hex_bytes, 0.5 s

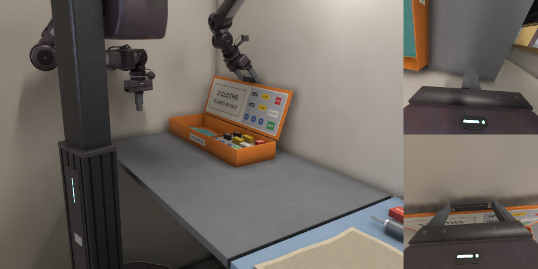R 201 206 1547, 57 74 35, 52 0 -85, 98. L -259 326 1477, 0 100 0, -76 0 -65, 0. Base. Camera 1278, 0 29 96, 100 -1 0

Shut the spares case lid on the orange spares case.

8067F87FF8107F380E452800800800800800800F85800800800
